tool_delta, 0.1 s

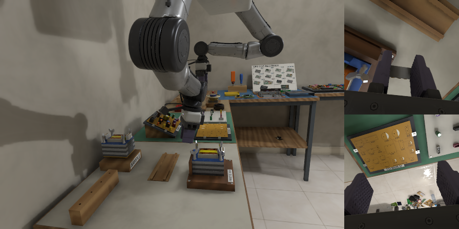R 153 125 1125, 0 100 0, 30 0 95, 94. L 34 274 715, -21 98 -3, -12 1 99, 29. Base. Camera 379, -2 25 97, 100 7 0

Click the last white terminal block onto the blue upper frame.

R500500500 L508481482499472509471 B500500500
